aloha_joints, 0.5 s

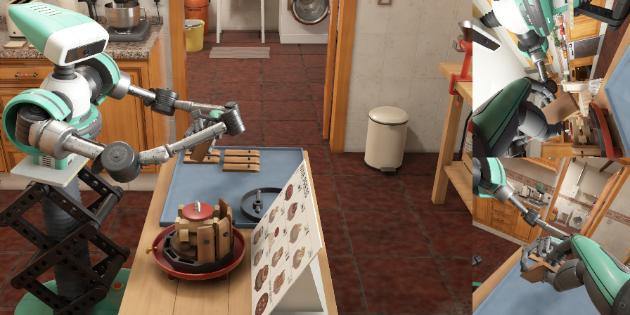R joints 82 16 -49 56 120 -99 -52, 514 -8 249, -42 30 -86, -15 91 40, 7, tips 15 34 124, 24 56 125, 6 56 125, -10 40 59, -21 40 54. L joints 58 35 -47 81 140 -85 -142, 480 19 188, 15 -93 -34, 90 27 -33, 42, tips 14 -17 124, 24 -73 126, 6 -73 125, -10 -43 56, -22 -42 51. Torso joints 227. Base. Camera 900 -1619 1030, -16 87 -46, 98 18 0
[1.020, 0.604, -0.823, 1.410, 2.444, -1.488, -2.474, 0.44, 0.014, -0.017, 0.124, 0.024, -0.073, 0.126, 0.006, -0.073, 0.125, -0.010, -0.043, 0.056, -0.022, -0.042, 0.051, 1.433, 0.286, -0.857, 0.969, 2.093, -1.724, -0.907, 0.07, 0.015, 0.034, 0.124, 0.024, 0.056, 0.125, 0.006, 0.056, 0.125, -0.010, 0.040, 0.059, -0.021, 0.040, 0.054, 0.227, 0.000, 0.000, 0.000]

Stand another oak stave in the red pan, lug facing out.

[1.037, 0.646, -0.789, 1.356, 2.474, -1.578, -2.482, 0.54, 0.014, -0.012, 0.124, 0.024, -0.080, 0.126, 0.006, -0.079, 0.125, -0.010, -0.042, 0.060, -0.022, -0.040, 0.054, 1.442, 0.298, -0.852, 0.952, 2.092, -1.744, -0.916, 0.00, 0.017, 0.053, 0.117, 0.022, 0.045, 0.121, 0.005, 0.046, 0.121, -0.010, 0.041, 0.057, -0.022, 0.042, 0.051, 0.226, 0.000, 0.000, 0.000]
